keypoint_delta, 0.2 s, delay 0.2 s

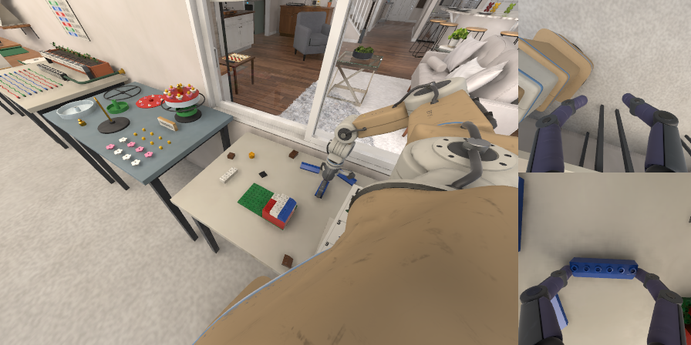R 285 621 466, 0 100 0, -54 0 -84, 89, tips 0 -55 146, 0 51 147. L -426 510 -118, 0 100 0, -100 0 8, 51, tips 0 34 146, 0 -33 146. Base. Head -42 48. Camera 643, 0 75 67, 100 0 0

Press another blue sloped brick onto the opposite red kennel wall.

R498448499492501487509501513t500538494i500448487 L500500500496500500505500500t500499499i500500500 B500500500
